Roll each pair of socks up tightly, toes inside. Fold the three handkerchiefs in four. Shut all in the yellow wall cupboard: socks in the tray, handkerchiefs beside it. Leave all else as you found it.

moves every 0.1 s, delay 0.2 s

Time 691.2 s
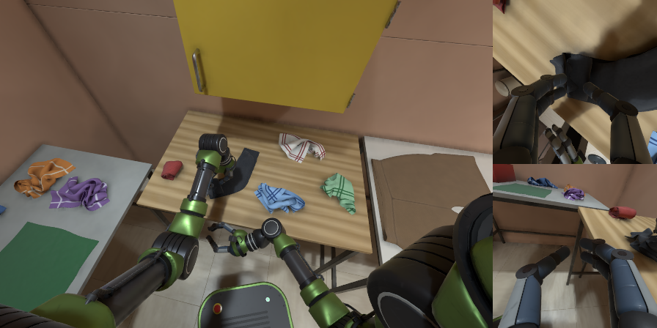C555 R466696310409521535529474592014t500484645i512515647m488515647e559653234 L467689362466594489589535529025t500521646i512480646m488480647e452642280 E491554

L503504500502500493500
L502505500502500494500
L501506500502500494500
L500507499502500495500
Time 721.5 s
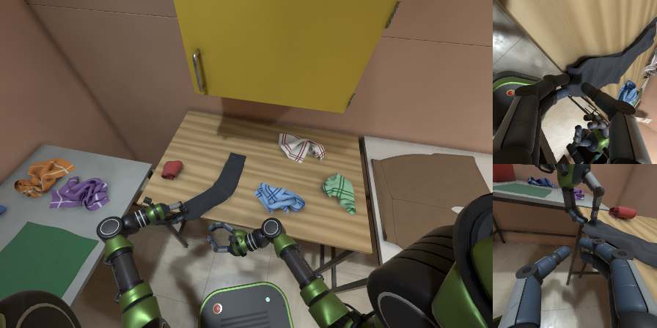C554 R471696318408521534528474592014t500484645i512515647m488515647e565653243 L439695338549579536563439547019t500519645i512483646m488483646e450655239 E491554

L506494503487500519500t500505500i500494500m500494500
L506495504487500518500t500504500i500496500
L506495504487500518500t500506500i500494500m500494500
L506495504487500518500t500504500i500496500
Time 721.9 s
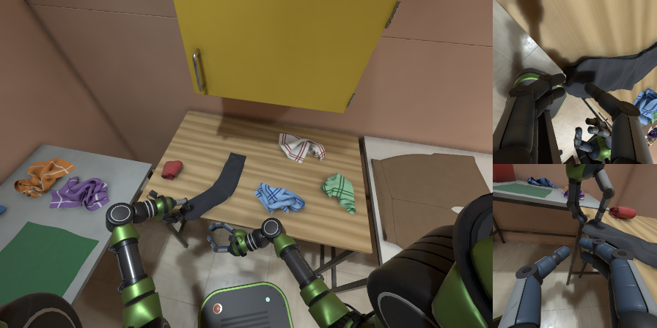C554 R471696318408521534528474592014t500484645i512515647m488515647e565653243 L441694339532592523574460555030t500524645i512477646m488477646e449655239 E491554

L506495503487500519500t500505500i500494500m500494500
L506496504488500518500i500496500
L505499502489500516500
L504503502491500513500
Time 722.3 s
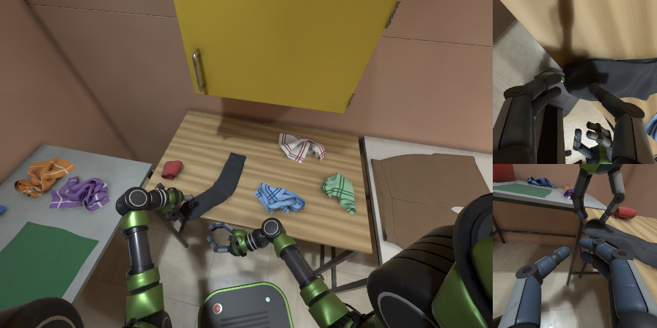C554 R471696318408521534528474592014t500484645i512515647m488515647e565653243 L442693340512599508580485559042t500530645i512471647m488471647e447655243 E491554

L503506501492500511500t500501500
L502507501493500510500
L502505500
hold
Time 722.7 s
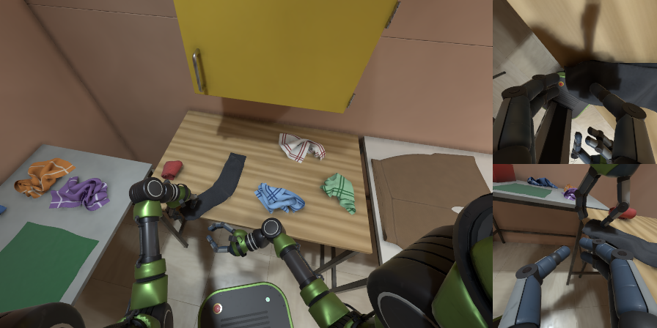C554 R471696318408521534528474592014t500484645i512515647m488515647e565653243 L443694341497600497580504559045t500532645i512469647m488469647e446655248 E491554

L501500499499500501500
hold
hold
hold
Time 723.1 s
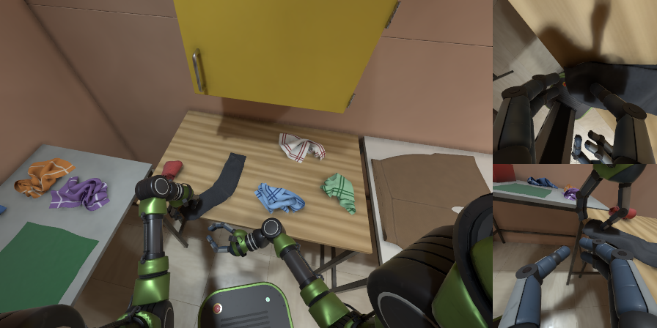C554 R471696318408521534528474592014t500484645i512515647m488515647e565653243 L443695341493600494580510559046t500532645i512469647m488469647e446655250 E491554

L500500500
L500501500
L500502499
L500503499
L499503498
L497503497
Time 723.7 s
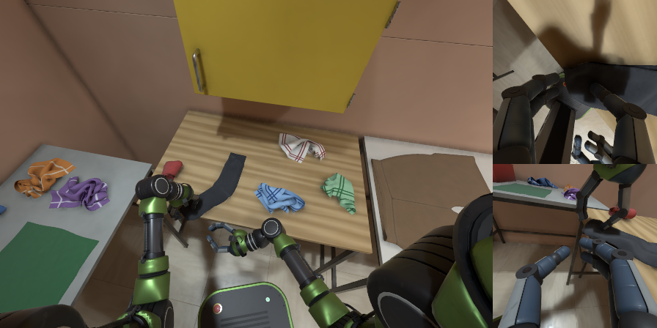C554 R471696318408521534528474592014t500484645i512515647m488515647e565653243 L443695341492600494580510559046t500532645i512469647m488469647e446655250 E491554

L495503495
L493504494
L493503493
L493502493
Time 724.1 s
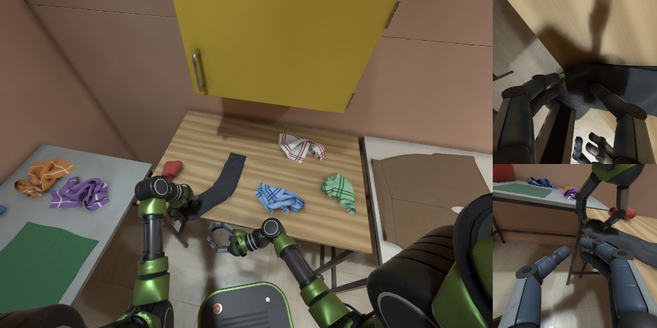C554 R471696318408521534528474592014t500484645i512515647m488515647e565653243 L443696341493600494580509559046t500532645i512469647m488469647e446655250 E491554

L493501493
L493501493t500498500
L493502493
L494502493
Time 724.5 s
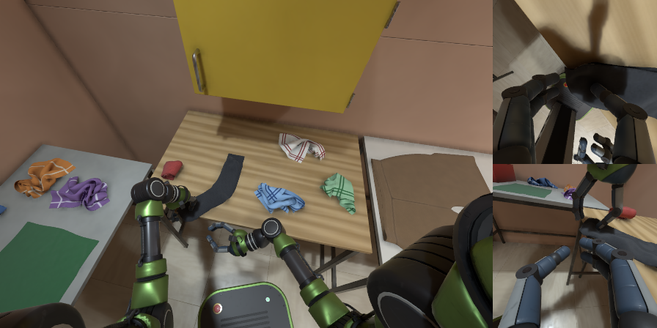C554 R471696318408521534528474592014t500484645i512515647m488515647e565653243 L440696339493600495580509559047t500533645i512469647m488469647e446655248 E491554

L495502494t500498501
hold
hold
L499502498
